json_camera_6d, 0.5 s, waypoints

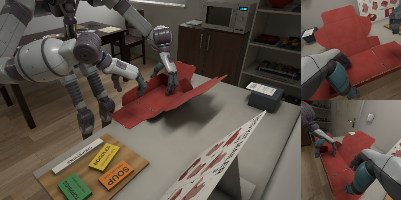R -89 -47 867, 1 63 78, 100 5 -6, 62, tips 22 17 153, 30 99 155, 6 99 154. L 52 -78 1082, -35 82 45, -72 -54 43, 91, tips 21 -2 154, 30 -115 155, 6 -112 155. Base. Camera 565, -2 -84 -54
{"right": {"position": [-0.089, -0.047, 0.867], "rotation": [0.080, -0.779, 0.622, 0.997, 0.054, -0.059], "gripper": 0.062, "thumb": [0.022, 0.017, 0.153], "index": [0.030, 0.099, 0.155], "middle": [0.006, 0.099, 0.154]}, "left": {"position": [0.052, -0.078, 1.082], "rotation": [-0.598, 0.173, -0.783, -0.722, -0.540, 0.433], "gripper": 0.091, "thumb": [0.021, -0.002, 0.154], "index": [0.030, -0.115, 0.155], "middle": [0.006, -0.112, 0.155]}, "base": [0.000, 0.000, 0.000]}

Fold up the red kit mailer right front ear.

{"right": {"position": [-0.074, 0.018, 0.843], "rotation": [0.402, -0.804, 0.438, 0.904, 0.274, -0.328], "gripper": 0.062, "thumb": [0.022, 0.017, 0.153], "index": [0.030, 0.099, 0.155], "middle": [0.006, 0.099, 0.155]}, "left": {"position": [0.053, -0.066, 1.090], "rotation": [-0.587, 0.174, -0.790, -0.712, -0.575, 0.403], "gripper": 0.095, "thumb": [0.022, -0.004, 0.154], "index": [0.030, -0.114, 0.155], "middle": [0.005, -0.119, 0.155]}, "base": [0.000, 0.000, 0.000]}
